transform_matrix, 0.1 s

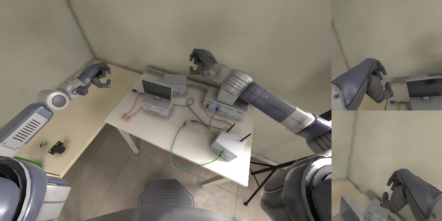R 600 -106 410, 49 52 -70, 82 -2 57, 10, tips 17 29 106, 17 65 108, 6 43 74, -9 41 66, -21 39 60. L 559 253 372, 50 -50 -71, -82 0 -57, 12, tips 17 -28 107, 18 -66 108, 6 -43 74, -10 -40 66, -21 -39 60. Base. Head 0 56. Camera 105 1 777, 56 0 -83, 0 -100 0
right matrix: -0.287 0.821 0.494 0.600 0.853 -0.016 0.522 -0.106 0.436 0.571 -0.696 0.410; gripper: 0.010; thumb: 0.017 0.029 0.106; index: 0.017 0.065 0.108; middle: 0.006 0.043 0.074; ring: -0.009 0.041 0.066; little: -0.021 0.039 0.060
left matrix: -0.282 -0.819 0.499 0.559 -0.867 -0.005 -0.498 0.253 0.410 -0.573 -0.709 0.372; gripper: 0.012; thumb: 0.017 -0.028 0.107; index: 0.018 -0.066 0.108; middle: 0.006 -0.043 0.074; ring: -0.010 -0.040 0.066; little: -0.021 -0.039 0.060
base: 0.000 0.000 0.000
head: 0.002 0.978

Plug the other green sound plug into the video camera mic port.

right matrix: -0.287 0.821 0.493 0.600 0.853 -0.016 0.522 -0.106 0.436 0.571 -0.696 0.410; index: 0.018 0.065 0.107; middle: 0.006 0.043 0.075; ring: -0.010 0.041 0.066
left matrix: -0.281 -0.820 0.499 0.559 -0.867 -0.005 -0.498 0.253 0.410 -0.573 -0.709 0.372; thumb: 0.017 -0.028 0.106
base: 0.016 0.051 0.000
